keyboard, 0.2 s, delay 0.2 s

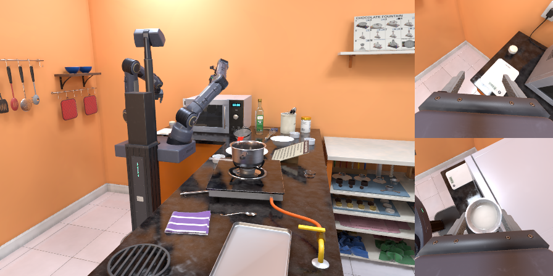R 31 197 2428, -38 87 32, 65 0 76, 73. L -420 283 2386, -24 71 67, 94 0 34, 88. Base. Camera 1430, 0 24 97, 100 1 0

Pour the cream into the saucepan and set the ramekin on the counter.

R> a1 r1 s1 x6 L> a1 s1 B -4 -4 -2.3
